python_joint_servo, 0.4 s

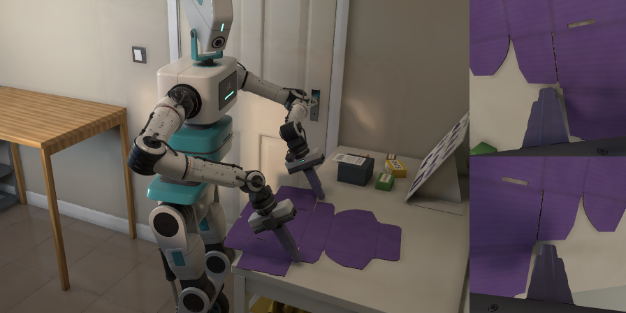R joints 56 83 -80 116 49 -46 -39, 477 -403 863, 53 -1 -85, 85 -2 53, 0. L joints 68 16 -91 102 40 -86 -3, 488 7 861, 47 -1 -88, -88 2 -47, 0. Torso joints 395. Base. Camera 667 -1633 1694, -27 88 -39, 96 29 0
right.servo_j([0.970, 1.447, -1.403, 2.022, 0.854, -0.803, -0.687])
right.gripper.move(0.000)
left.servo_j([1.195, 0.276, -1.584, 1.784, 0.704, -1.507, -0.050])
left.gripper.move(0.000)
torso.move(0.395)
base.move(0.000, 0.000, 0.000)

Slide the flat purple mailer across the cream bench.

right.servo_j([0.934, 1.474, -1.415, 2.060, 0.789, -0.786, -0.620])
left.servo_j([1.176, 0.285, -1.600, 1.809, 0.677, -1.498, -0.040])
